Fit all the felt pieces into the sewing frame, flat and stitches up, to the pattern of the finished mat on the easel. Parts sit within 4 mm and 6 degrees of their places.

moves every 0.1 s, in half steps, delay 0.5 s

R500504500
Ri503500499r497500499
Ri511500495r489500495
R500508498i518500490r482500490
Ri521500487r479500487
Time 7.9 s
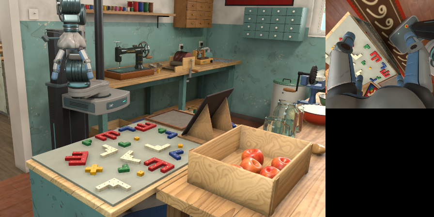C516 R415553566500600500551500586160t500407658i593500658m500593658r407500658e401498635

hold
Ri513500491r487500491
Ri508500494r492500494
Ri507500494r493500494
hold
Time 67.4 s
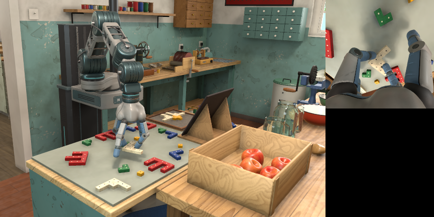C516 R479607520500600500593500463032t500474657i598500655m500525657r395500652e448505573

R551504599502506500500
R549506599500506500500
R549506599500508500500
R551506599502508500500
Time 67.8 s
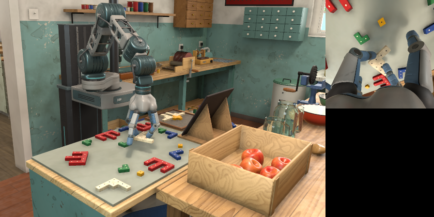C516 R489604539500600500591499458032t500474657i597500656m500525657r402500656e451497583

R551506597502508500500
R549506597502506500500
R549506599502506500500
R551508599500508500500
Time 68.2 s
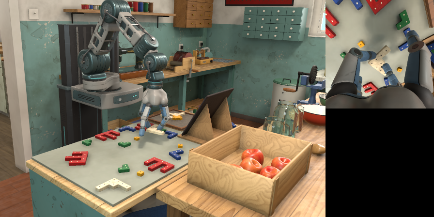C516 R500604559500600500588500453032t500474657i597500656m500525657r403500656e455493593

R551510597500508500500
R549510599500506498500e530506536
R549512599502506498500
R549512599502508500500
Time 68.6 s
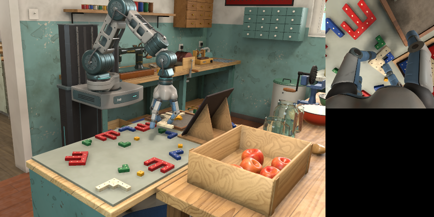C516 R510604580500600500585500448032t500474657i597500656m500525657r403500656e461491602

R551516597502508500500
R550520595500506500500
R543522585500506498500
R537522576500506498500
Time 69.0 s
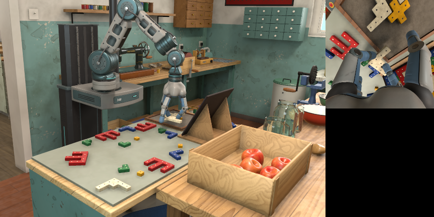C516 R521605600500600499582500443032t500474657i597500656m500525657r403500656e469491610

R526520556
R518516536500502500500
R509512516
hold
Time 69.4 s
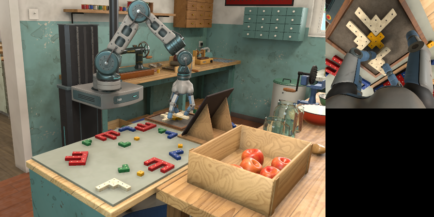C516 R531607620500600500579500439032t500474657i597500656m500525657r403500656e479493618

R500506498502500498500
hold
hold
hold
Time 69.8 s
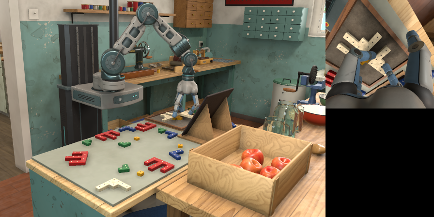C516 R537610633500600500577500436032t500474657i597500656m500525657r403500656e486495624

hold
R498508500
R498512500498502502500
R498516500
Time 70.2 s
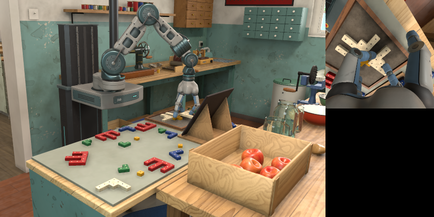C516 R538610633500600500577500436032t500474657i597500656m500525657r403500656e486495624

R500520500
R500518498
R500514500
R500510500
hold
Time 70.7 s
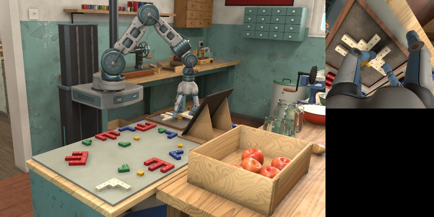C516 R537611633500600500577500436032t500474657i597500656m500525657r403500656e487495624

hold
hold
hold
hold
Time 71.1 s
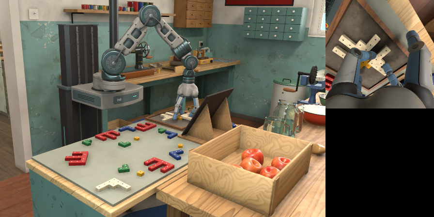C516 R538613633500600500576500435032t500474657i597500656m500525657r403500656e488497625

R500506500500498500500
hold
Rt500503499m500493497
Rt500501500m500498499
Rt500499500m500501500
Rt500497500m500503500
Rt500496500m500504500
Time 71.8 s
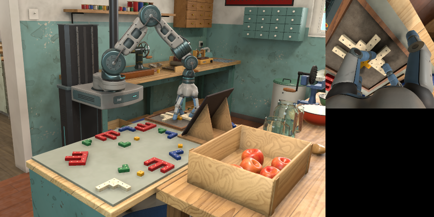C516 R538613633500600500577500436032t500474657i597500656m500525657r403500656e488497625

hold
Rt500499500i512500494m500504500r488500494
Rt500499500i515500492r485500492
Ri515500491r485500491
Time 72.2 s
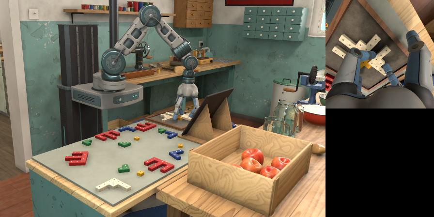C516 R538613633500600500577500436034t500473657i597500656m500526658r403500656e488497625

Ri514500490r486500490
Ri512500491r488500491
Ri510500492r490500492
hold
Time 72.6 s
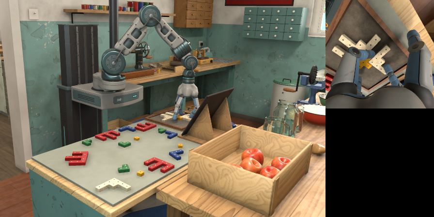C516 R538613633500600500577500436041t500470657i602500654m500530658r398500654e488497625

Ri503500497r497500497
hold
hold
R500492500
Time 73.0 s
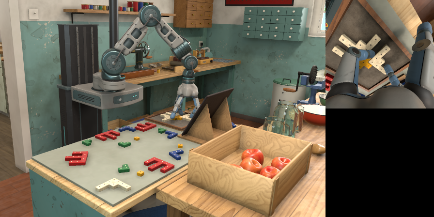C516 R538613633500600500577500436043t500469657i619500642m500531658r381500642e488497625

R496478497t500494500m500506500
R479472484t500482500m500518500
R455474469t500480500m500520500
R431480455500498500500
R418486446
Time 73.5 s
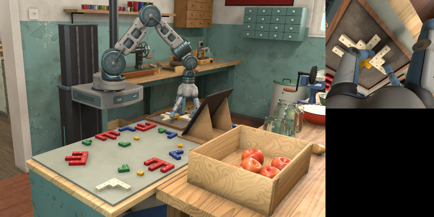C516 R538613633500600500577500436043t500469657i624500639m500531658r377500639e488497625

R413494441
R411500441500498502500
R411504441500496502500
R411506441
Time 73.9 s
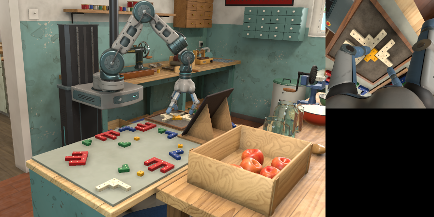C516 R531606629500600499577500436077t500451657i624500639m500547658r376500639e481493623

R411512441500498502500
R413516441e434498482
R422522447500498502500e442506483
R433526455e458508486
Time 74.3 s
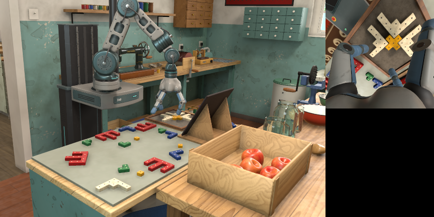C516 R513604617500600499578499438085t500448657i624500639m500552658r376500639e465487617

R455526469e476504489
R473522481500500500500e487504492
R485516491e496502497
Re498502498
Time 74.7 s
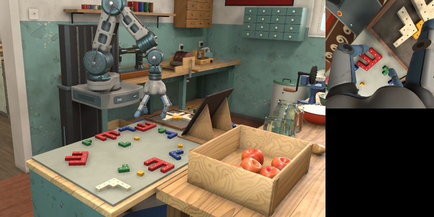C516 R495606605500600499579500439085t500448657i624500639m500552658r376500639e451485612

hold
hold
hold
R502522500
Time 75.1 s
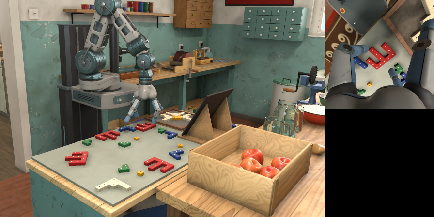C516 R486609599500600500580500440085t500448657i624500639m500552658r376500639e445487610

R502536500500498500500
R500540500
R500532500
R498520500
R500510500
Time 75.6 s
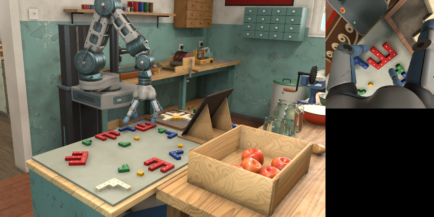C516 R486610599500600500580500440085t500448657i624500639m500552658r376500639e444487610

hold
Rt500505500m500495500
hold
Rt500505500m500495500
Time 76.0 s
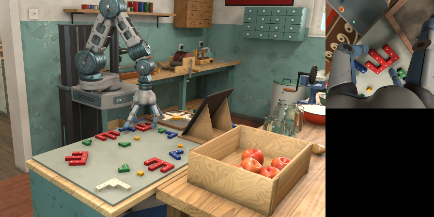C516 R486616599500600500580500440085t500448657i624500639m500552658r376500639e450489609

Rt500505500m500495500
Rt500505500m500495500
Rt500505500m500495500
Rt500501500m500497499
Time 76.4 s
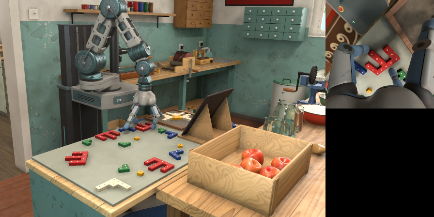C516 R486616599500600500580500440081t500450657i624500639m500550658r376500639e451490609

Rt500504499i498500502m500492498r502500502
R500504500t500505498i494500505m500489497r506500505
R500498500i493500506r507500506
R500488500t500506499i493500506r507500506
R500472500i493500505r507500505
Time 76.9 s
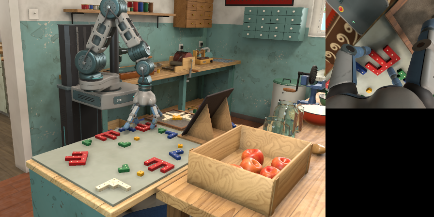C516 R486616599500600500580500440072t500455658i624500639m500546658r376500639e450490609

R500464500i493500505r507500505
R500476500i493500505r507500505
Ri493500505r507500505
Ri493500505r507500505
hold
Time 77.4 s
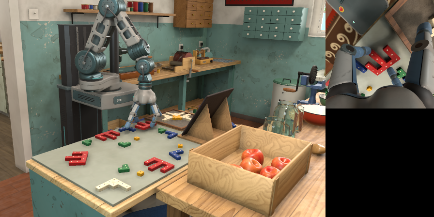C516 R486613599500600500580500440070t500456657i617500645m500545657r383500645e449489609

Ri499500500r501500500
R511500504i503500498r497500498
R530490512
R553482522500502500500i498500501r502500501
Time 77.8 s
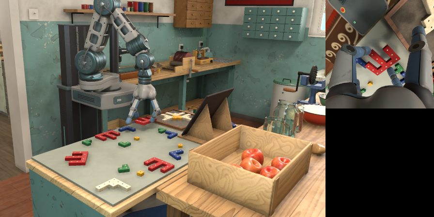C516 R486609599500600500580500440070t500456657i608500651m500545657r392500651e444487610

R574484530i498500501r502500501
R587492535500502500500
R593500536500502500500i498500501r502500501
R593506538500502500500i497500501r503500501
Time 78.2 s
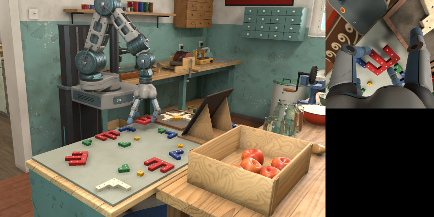C516 R487608599500600500580500440070t500456657i607500652m500545657r393500652e444487610

R591508537500502500500e567522510
R591512537i497500502r503500502
R589516537500502498500i495500502m500490498r505500502
R585522534500502498500
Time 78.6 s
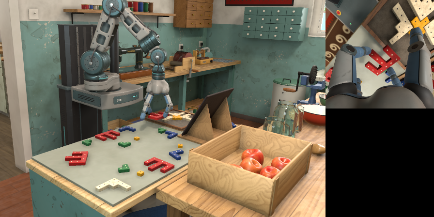C516 R503604605500600500579500439070t500456657i605500652m500545657r395500652e452487612

R576526530500502498500i498500501r502500501
R557528523i498500501r502500501
R538526513
R521520508
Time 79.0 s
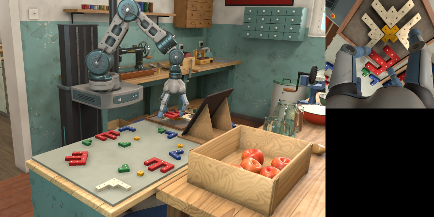C516 R522605613499600500578500438070t500456657i602500654m500545657r398500654e467492614

hold
hold
hold
R500506498
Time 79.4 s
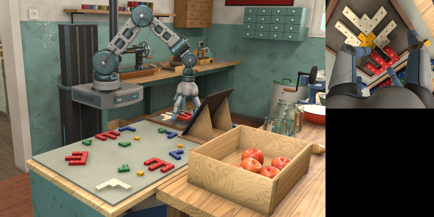C516 R537609619499600500578500437070t500456657i598500656m500545657r402500656e481497617

hold
R500506500
hold
hold
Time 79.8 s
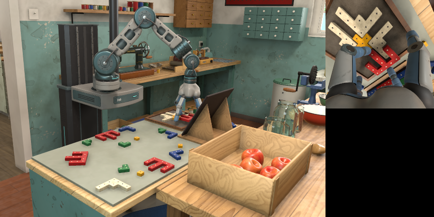C516 R538610619500600500578500437070t500456657i597500656m500545657r403500656e484499617

hold
R500508500
R500512500
R500516500
R500516500
R500514500
hold
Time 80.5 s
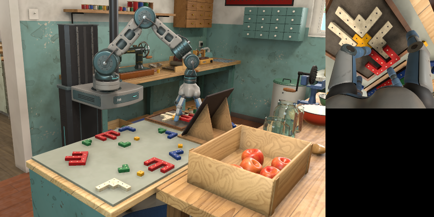C516 R538610619500600500578500437070t500456657i597500656m500545657r403500656e484499617

R500508500
hold
hold
hold
